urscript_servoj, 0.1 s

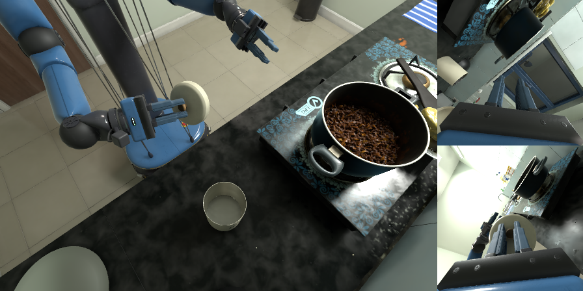R joints 6 9 85 86 -76 143, 563 -46 1102, 33 94 -5, 61 -26 -75, 19. L joints 12 -14 111 61 -22 -113, 564 244 1108, 99 -12 -7, 13 59 80, 26. Torso joints 818. Camera 863 -165 1510, -36 28 -89, 62 78 -1
servoj([0.0975, 0.1515, 1.4884, 1.4987, -1.3311, 2.4998]) # right
rq_move(203) # right
servoj([0.2081, -0.2405, 1.9363, 1.0590, -0.3829, -1.9720]) # left
rq_move(183) # left
set_torso([0.818])

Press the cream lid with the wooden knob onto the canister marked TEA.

servoj([0.1174, 0.2020, 1.5379, 1.2816, -1.3653, 2.5360]) # right
rq_move(254) # right
